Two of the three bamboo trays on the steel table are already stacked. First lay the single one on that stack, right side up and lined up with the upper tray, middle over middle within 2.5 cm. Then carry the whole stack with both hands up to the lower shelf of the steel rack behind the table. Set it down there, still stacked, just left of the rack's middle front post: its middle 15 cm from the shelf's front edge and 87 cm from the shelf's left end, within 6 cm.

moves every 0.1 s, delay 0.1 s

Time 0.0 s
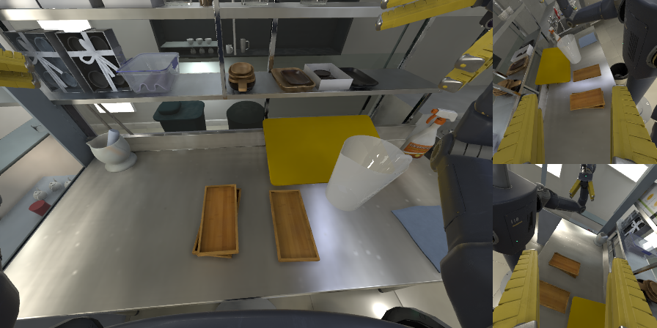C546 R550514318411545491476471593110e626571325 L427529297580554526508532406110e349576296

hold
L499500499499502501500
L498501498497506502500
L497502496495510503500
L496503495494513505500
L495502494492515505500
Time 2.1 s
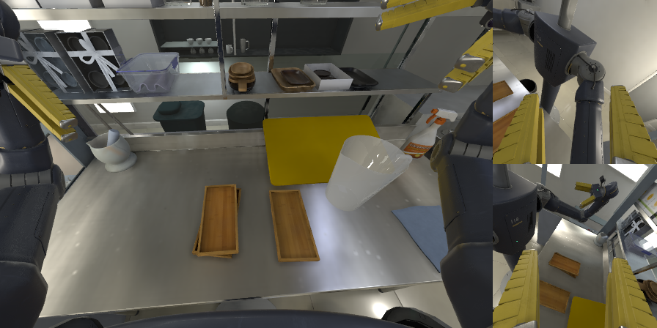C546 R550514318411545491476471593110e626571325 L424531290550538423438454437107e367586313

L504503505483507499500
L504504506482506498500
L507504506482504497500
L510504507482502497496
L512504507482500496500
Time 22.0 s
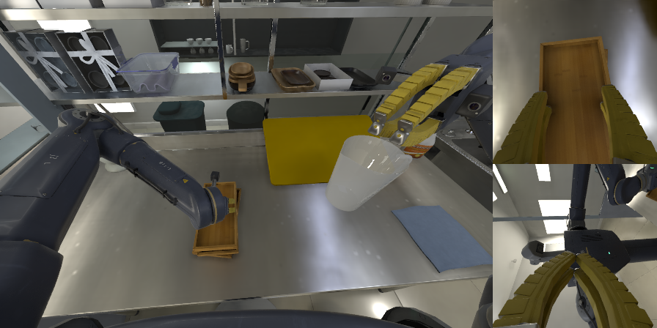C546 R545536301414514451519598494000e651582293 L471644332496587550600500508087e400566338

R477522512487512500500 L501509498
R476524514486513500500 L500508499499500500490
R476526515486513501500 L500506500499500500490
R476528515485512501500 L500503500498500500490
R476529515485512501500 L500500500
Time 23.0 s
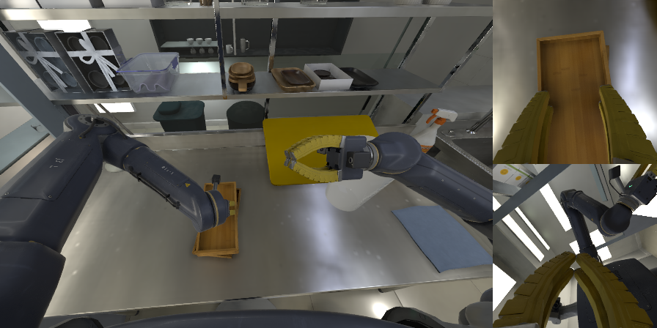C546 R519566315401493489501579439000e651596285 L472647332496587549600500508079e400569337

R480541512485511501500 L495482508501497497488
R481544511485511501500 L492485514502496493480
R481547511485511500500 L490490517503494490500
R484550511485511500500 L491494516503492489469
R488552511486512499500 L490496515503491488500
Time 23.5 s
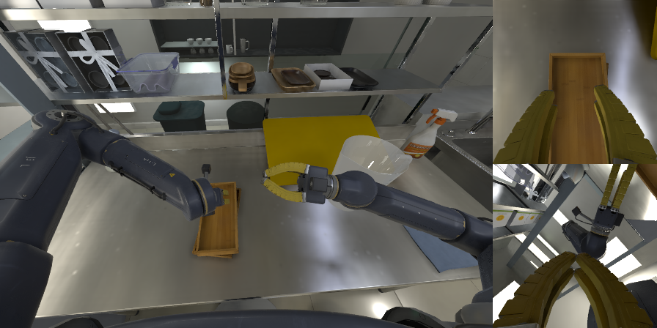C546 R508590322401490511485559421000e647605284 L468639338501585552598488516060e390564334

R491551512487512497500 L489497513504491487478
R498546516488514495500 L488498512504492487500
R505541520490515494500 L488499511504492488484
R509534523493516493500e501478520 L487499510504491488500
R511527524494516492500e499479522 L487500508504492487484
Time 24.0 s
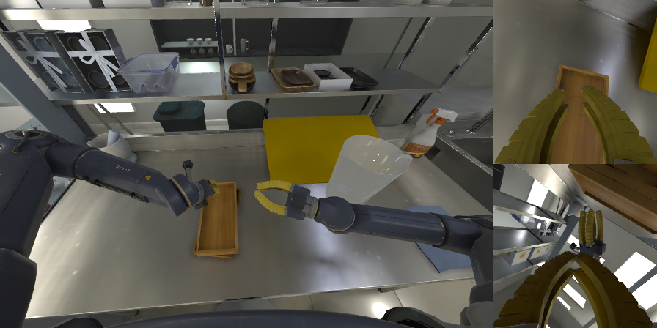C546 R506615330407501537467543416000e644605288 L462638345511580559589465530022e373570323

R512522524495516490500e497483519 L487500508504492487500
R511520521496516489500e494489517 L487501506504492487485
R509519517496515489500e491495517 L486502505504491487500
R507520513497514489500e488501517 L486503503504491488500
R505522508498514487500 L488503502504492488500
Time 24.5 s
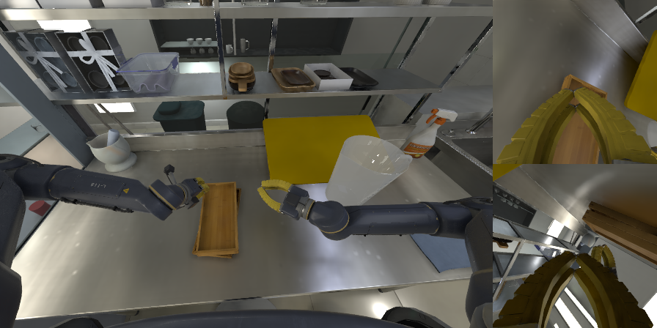C546 R511625341421518559452543423000e642599298 L455638348518573566573445540000e360577309

R502522505498513486500 L490502501504492487500
R498522500499512486500 L490503500504491487500
R496522496501511486500 L491503499504491488500
R493520492503510485500 L491504498504492488500
R490517489505509485500e463538507 L491504496504492488500
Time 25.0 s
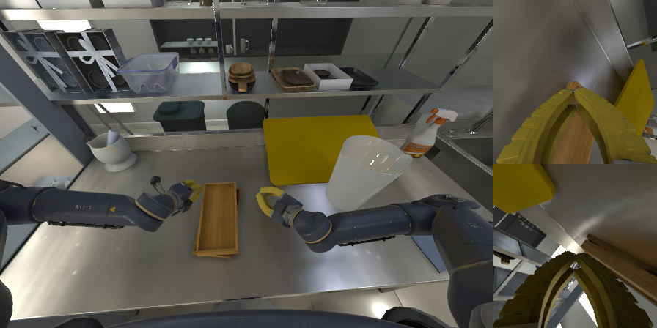C546 R512639343446537576449557436000e631607305 L449640348523562575549426546000e352585296

R489513487507508485500e461538504 L490504495504491487500
R489510485507506484500 L490504494504491487500
R489507484507504484500 L489504493504492488500
R490504484508502484500 L490505491504492488500
R492502486507499484500 L490506489504491488500
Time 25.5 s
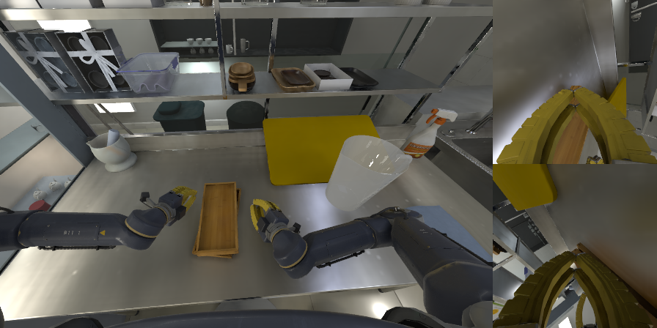C546 R507645335466539585463578449000e612626306 L443642345523551583522414546000e347592284

R493500487506496484500e481511502 L490506488504491488500
R493500488505495483500e483507504 L490506487504492488500
R494500489505495484500e485507503 L491505487504493489500
R495501491504496488500 L493503489503494492500
R497501494503497492500 L495502492502496495500
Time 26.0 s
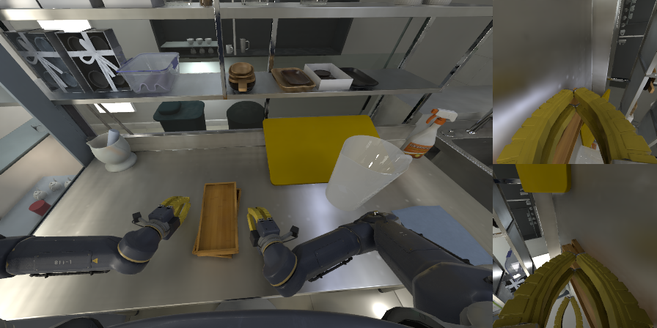C546 R504645328471539587493590457000e602632306 L438645338520540589496409542000e344599272

L497502496501498497500
R500500499500500499500
hold
hold
R498506500499500500500 L504507494498500500500
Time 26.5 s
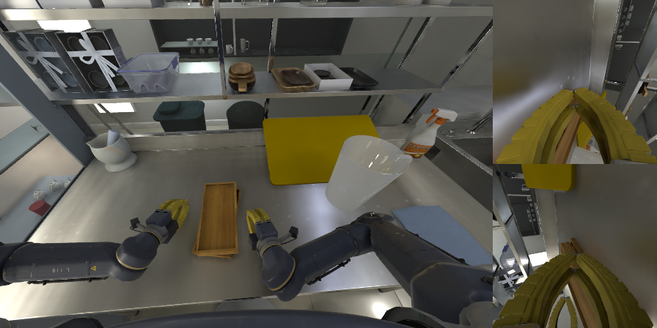C546 R503646327471539587498591459000e600634306 L437645337519538591492409540000e344600269

R496512500497500500500 L507514489496500500500
R495516500495500500500 L509517485495501500500
R495517500495500499500e496501501 L509517483496501500500
R494515500e494501502 L508515483497500500500
R493512500499500500500e493503501 L507511485
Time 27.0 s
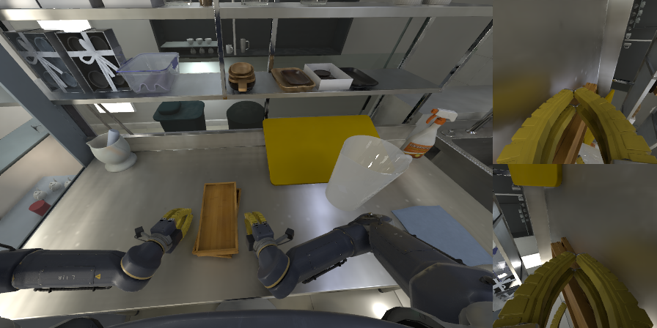C546 R501653327472545585499588453000e599635306 L441653330520544588492412546000e346605269

R491509499e492504500 L508507487
R490505499 L509505488
R490502499 L511502491e508511503
R491501500 L511501493e508510505
R495501500 L507500497
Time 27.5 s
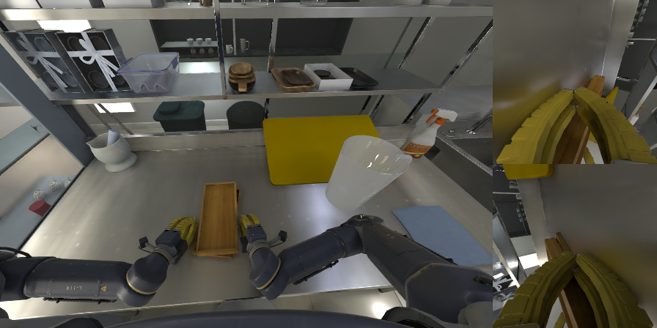C546 R496656327472545585499588453000e594637306 L445656324519545587492412547000e350612268

hold
L501500500
hold
R499499500
R497499500 L503500500
R494500499 L505500500
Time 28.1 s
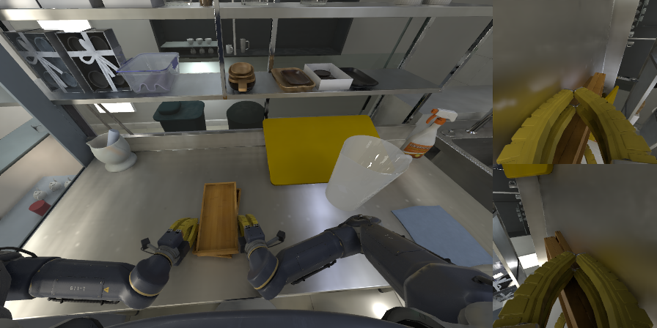C546 R495656327472545585499588453000e592638306 L447656323519545587492412547000e351614269

R493501499 L506500500
R492501499 L507500501
R491501499 L510500501
R490501499 L511500501
R488501498 L513500501
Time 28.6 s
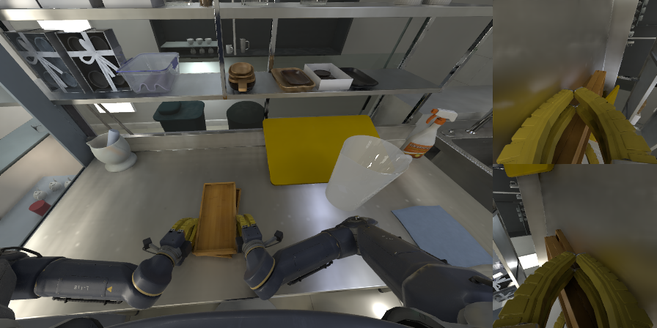C546 R493656327473545585500588453000e590639305 L449656323519545587493412547000e353616270

L513500501
R487501498 L514500501
hold
R486501498 L514500501
L515500501
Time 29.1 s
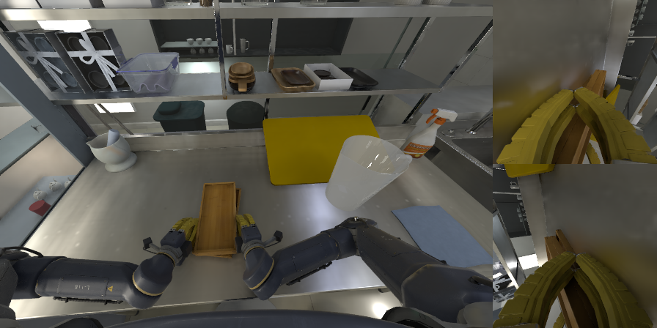C546 R493656327474545585500589454000e590640305 L449656323518545587495412547000e353616270

hold
hold
R482496501500499502500 L510495505502500496500
R476491505502499502500 L504491509503500496500
R469489508502499503500 L497489514503500497500
R466490510502499503500 L493489518503501497500
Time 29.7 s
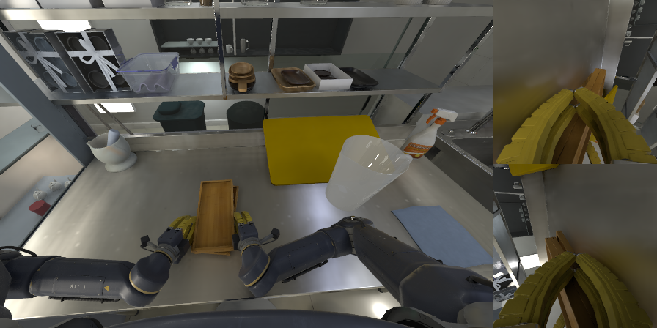C546 R490654329474543587500590456000e587640305 L446654325519543588494411545000e351614269

R463490513502499503500e466499513 L490490521503501497500
R462490513501499503500e465497514 L489490521503501497500
R466492510501499503500e469498511 L494491518502501497500
R472494506e476499507 L500493513502501497500
R479495501e483499505 L507495508
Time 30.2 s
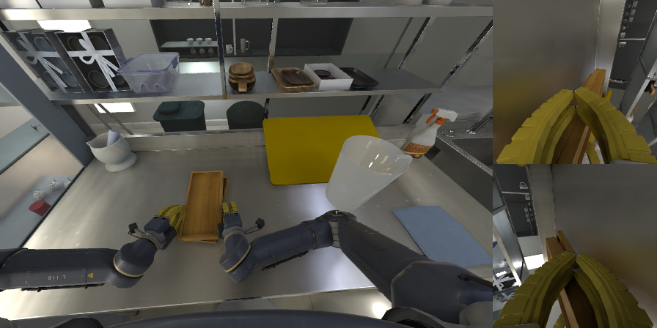C546 R478650337476539589499591459000e575639310 L434650334520540590496409541000e343600267

Re488499503
L514497502
hold
R486497497 L514497502
R483492501 L510491507
R478485506500499503500 L506485512
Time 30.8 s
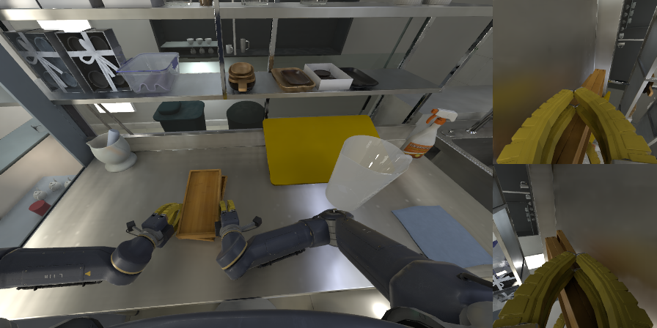C546 R477649338476539589499591459000e573639311 L433650335520539590495409541000e341598266

R473478511 L501478517500502497500
R470472515e471490515 L497472522
R467467519499499502500e467486518 L494466526
R466463521e465484518 L493462528501501497500
R468460522499499503500e467481519 L495459529501502497500
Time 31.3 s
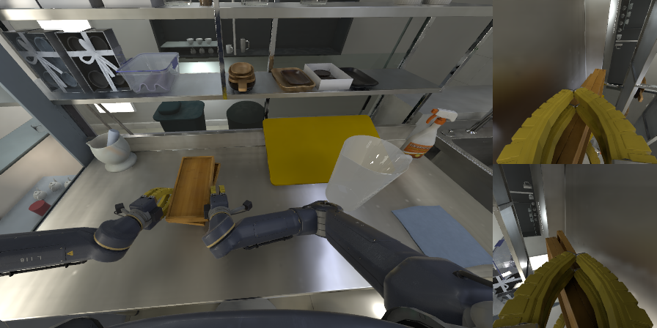C546 R468636348478539589499591460000e563635316 L424636345521540589496409541000e336585264

R472458522e471479519 L499458530
R476456523e475477520 L503456530
R479456522e479475519 L507455528
R482455521e481474519 L510454527
R483454520e482472519 L511453526
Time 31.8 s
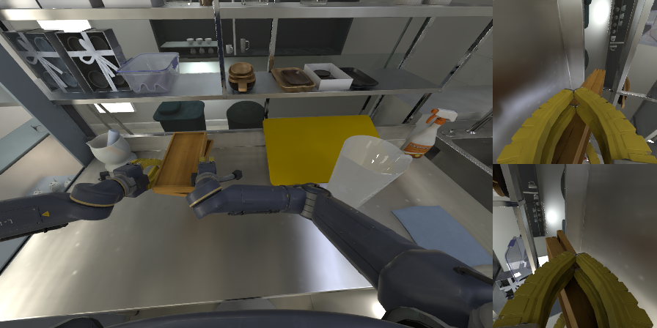C546 R461614363478540589498591459000e552624326 L417614361522539589496409541000e333571263

R483453519e482471518 L511454524
R482452519e482469518 L510452523
R481453517500497502500e483467518 L509452521501500497500
R481453516e484465517 L508452520
R482453517500496503500 L509452521
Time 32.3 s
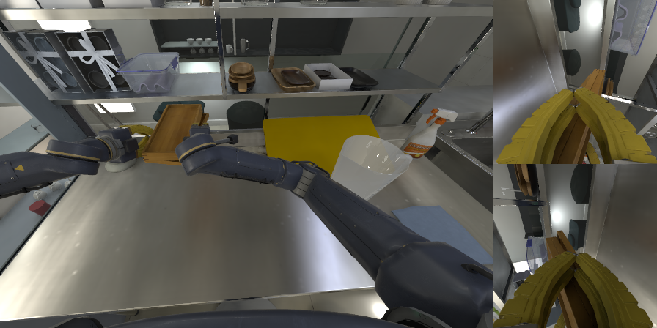C546 R458589376478539589498591459000e546609335 L414590373521539589495409541000e333562266

R485455517 L512454521501500498500e508482524
R492462516500496502500 L519462520501499498500
R498470515500495502500 L525470518501499498500
R500481512 L528479515501499498500
R499488507500496502500 L526487511
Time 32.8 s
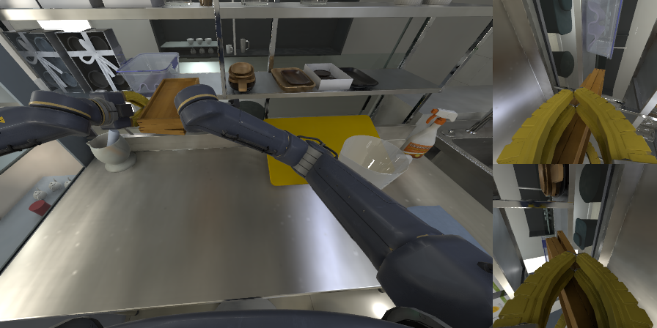C546 R460570387475540588499591459000e546593343 L415570383519539590494409541000e336553275

R493494500 L521493506
L517497502500501498500
hold
hold
R490500504500496502500 L518499508501499498500
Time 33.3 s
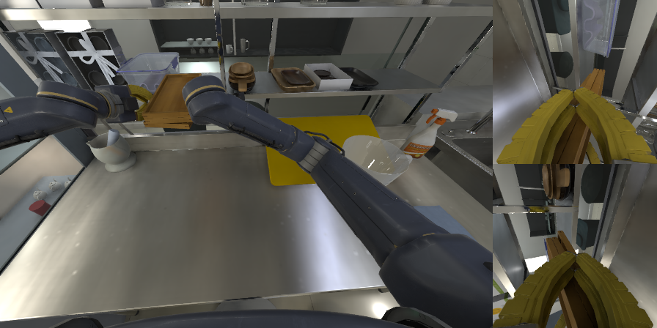C546 R462568390474539588499591459000e550590344 L418568385518539590494409541000e338552280

R493501516500494502500 L521500518501498498500
R492502527 L520501530
R487502532 L515501538
R483503535 L511502543e518499530
R484504538500498502500 L512502546501502498500
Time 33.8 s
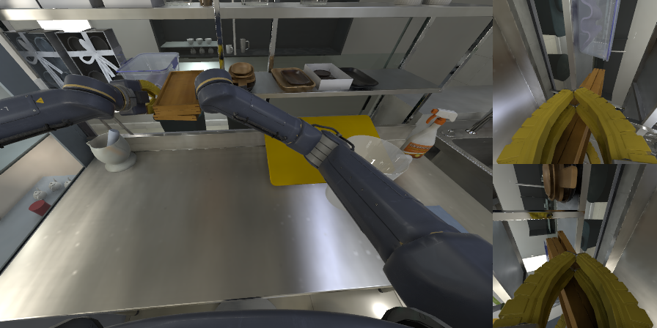C546 R463569405472539588501591459000e556586346 L419569399516539591492409541000e343552289

R484503537500499502500 L511502547501503498500
R483503535500499502500 L510503546500503498500
R484503534500500502500e484487502 L511503545
R485502533e483486502 L512502543501503498500
R484503527500499503500e483490501 L512503536
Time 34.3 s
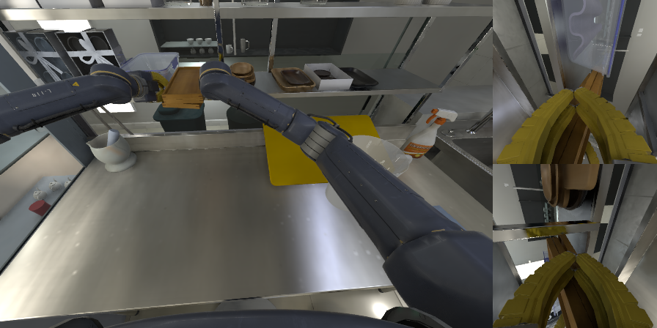C546 R461572428475540588499591458000e552579347 L417572424519540590494409542000e351552302

R484503520500499503500 L512503529501502498500
R485505513500499502500 L513505522500502498500
R486507509499498502500 L513507516499501498500
R486509505499498502500 L514508511
R486509501499498502500 L514509508499501498500
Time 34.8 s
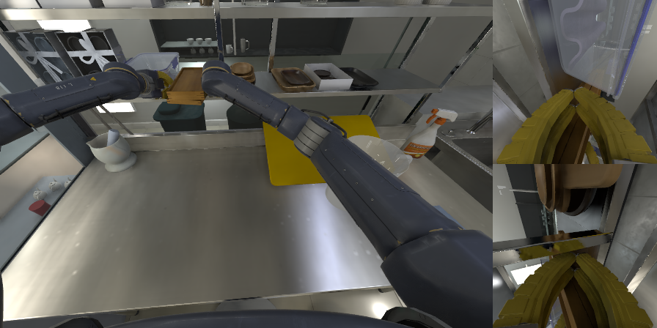C546 R460576440476542588498590456000e547576347 L416576436521541589494410543000e358552310

R486509498498498502500 L514508505498501498500
R486506496497498502500 L514506503498501499500
R486503496
L514501501
R486502495
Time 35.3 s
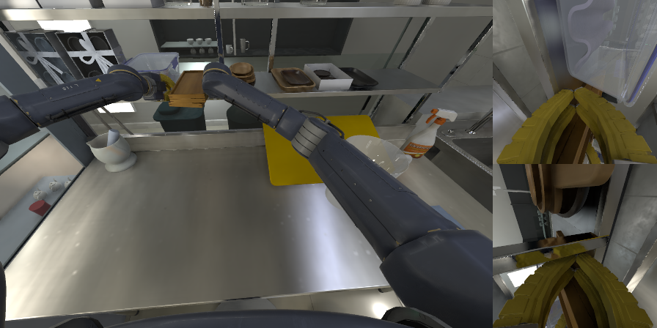C546 R460579441476544586498589454000e545576347 L416580438520544588494411546000e360553312

hold
R487502495 L513501501
R492502496 L509501501
R497502496 L503501501
R499502496 L501501500
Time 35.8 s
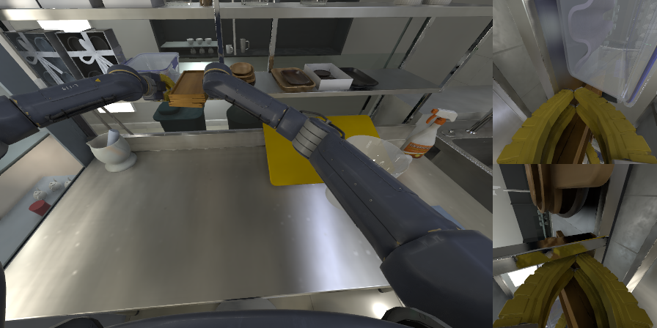C546 R460579441476544586498589454000e546576347 L416580438521543588494411546000e360553312

R500502496 L499501499
R503501489 L497500491
R505499480500499500500 L495500481
R506497471504501497500 L494499471503499500500
R505497465507504494500e509512498 L494500464507499501500
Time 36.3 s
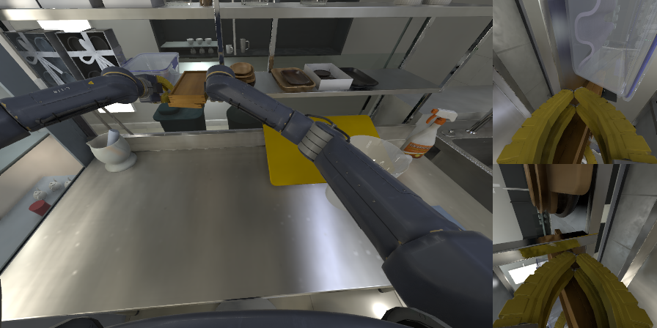C546 R463579434474544586498589454000e550579347 L414579432521543588493411545000e356553309

R503498459508508493500 L495501456510499502500
R502498455509512493500 L496500451512499502500
R501499452511511496500 L497500449513499502500e476521461
R499500453513506499500 L500500452513499502500
R491502463515501500500 L516499467514499502500
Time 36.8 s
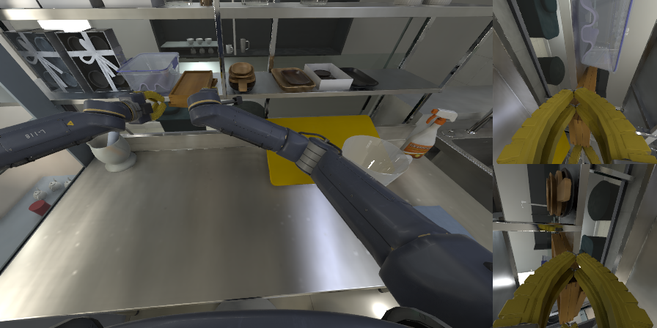C546 R464578410491529595501596471000e550590344 L412580407518525595496404526000e343563290

R480503477515498501500 L531500484514499502500
R477502491513497501500e494499500 L533500497511499502500
R481501498509497501500 L526499502507499501500
R489500501504498500500 L514500503
L504501502501500500500
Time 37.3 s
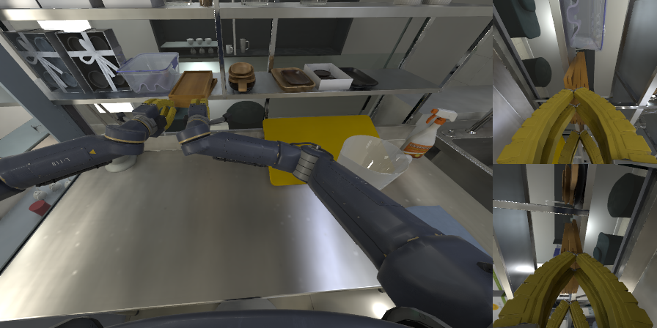C546 R455579402487507599500600493000e547596342 L425579401515508599499400508000e346575291

R499500500500499500500 L500500500
hold
hold
R500499507 L498500508
R500498515 L496500515500501500500
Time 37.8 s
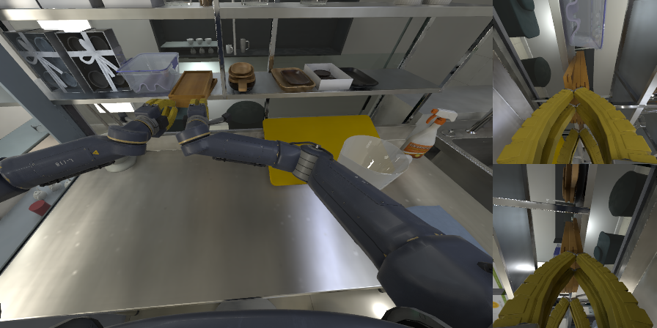C546 R454579402486507599500600493000e547595342 L426579401515507599499400507000e347576292

R501499518500501500500 L497500517
R501499515 L499500514
R500499514 L500500513e504497507
R500500515 L499500514e504496508
R499500518 L499499518
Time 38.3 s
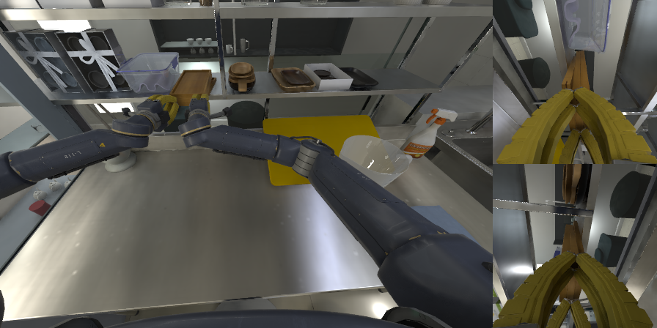C546 R454579411487507599500600493000e546591343 L424579410516507598499400507000e348575295

R499500522e499486504 L499500522
R499500524e499485504 L500501524
R499500524e498487503 L499500523
R499500524e497488503 L499499524
R500500524 L499500524
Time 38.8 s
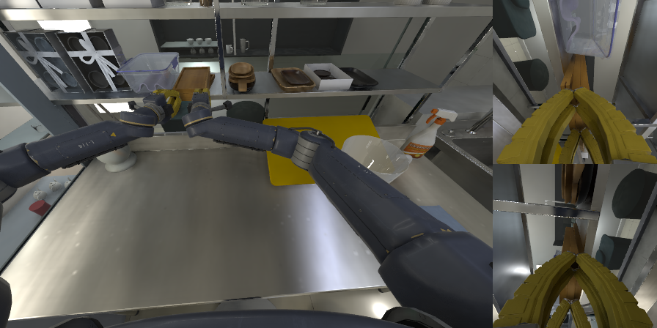C546 R454579422487507599500600493000e545585345 L424579421516507598499400507000e353575302

R500500522 L499501521
R499500520 L499500519
R499500516 L499500516
R500500511 L500500512
R500500506
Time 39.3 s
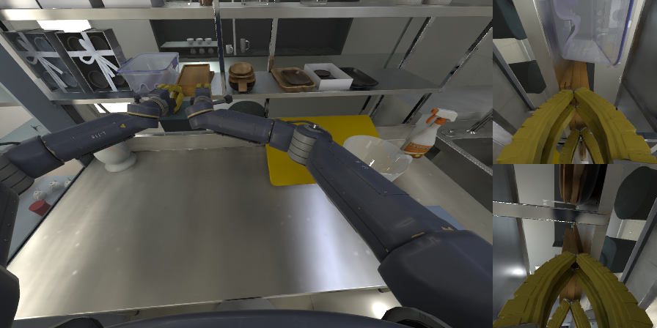C546 R453579434487507599500600493000e542580346 L423579433516507598499400507000e358574308

L500500502
hold
hold
R501500492 L500500490
R501500482500500500522 L498499480500500500527
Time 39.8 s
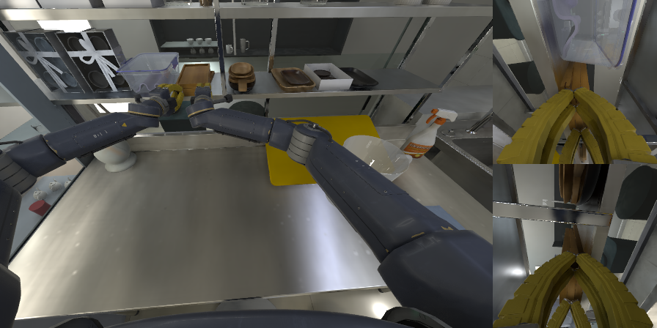C546 R453579435487507599500600493000e541580346 L423579433516507598499400507000e359574309

R502498472498500500500e510507500 L492497470498500500500
R503497466495500500540e510507499 L486496464495500500540
R505494462493500500540e508510498 L480494461492500500540
R505493461491500499540e505511497 L477493461491500500540
R505494463491501499540e500511497 L476494464491500500540
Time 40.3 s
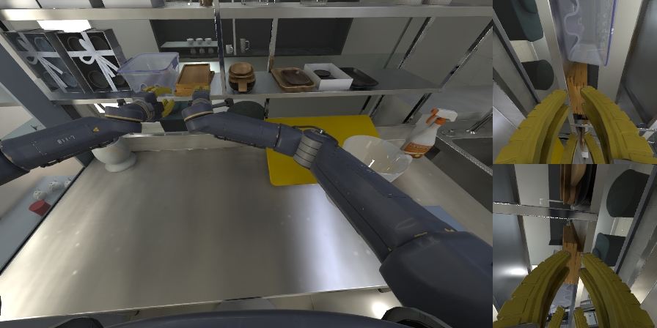C546 R455577418486515598500599485022e547584346 L417577415516515598499401516028e348569297

R505494466492501500540 L478494467491501500540
R504495474493501500540 L483496474493501500540
R502497482495501500540 L488497482495500500540
R501499491497500500540 L494499491497500500535
R500500497499500499500
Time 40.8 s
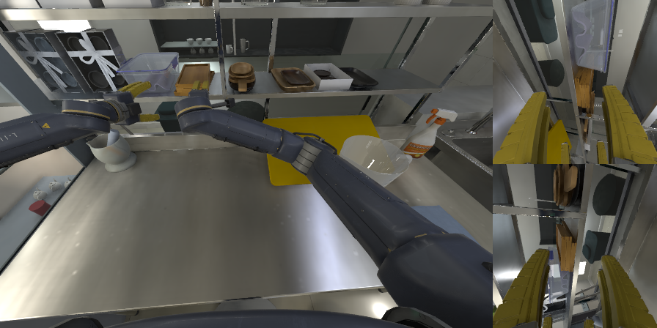C546 R458574403486527595501596473090e546590344 L407574400516527595499404527096e339560282

hold
hold
hold
L500500500
hold
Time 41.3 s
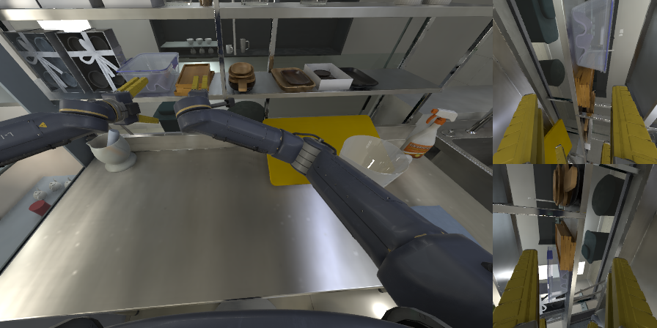C546 R458574403487527595502596473110e545590344 L407574400516527595499404528110e339560281

hold
hold
hold
hold
hold
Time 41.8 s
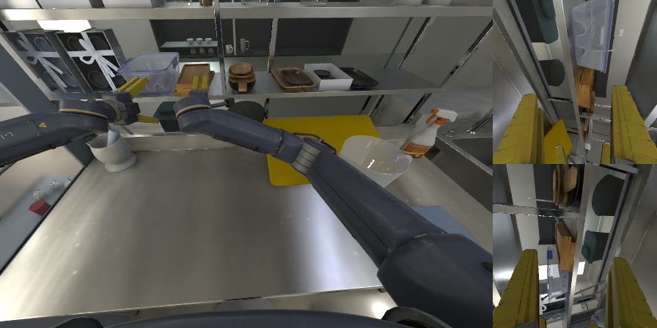C546 R458574403487527595502596472110e545590344 L407574400516527595499404528110e339560281

done
